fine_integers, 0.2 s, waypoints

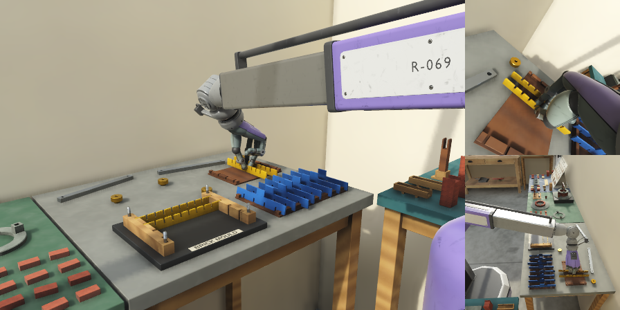R 857 -112 22, 0 1 -100, 15 -99 -1, 0, tips 15 41 121, 23 54 121, 6 53 122, -9 31 77, -18 32 69. Base. Camera -8 438 337, 83 -49 -27, -51 -86 -1
85702,-11163,2156,-31268,-2400,71,0,1535,4064,12094,2339,5394,12092,556,5263,12221,-882,3065,7695,-1791,3186,6868,0,0,0

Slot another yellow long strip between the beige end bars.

85703,-11163,2156,-31269,-2400,76,0,2235,7957,9294,1821,3106,10944,396,3080,10827,-830,2967,7300,-1593,3080,6490,18,6,0
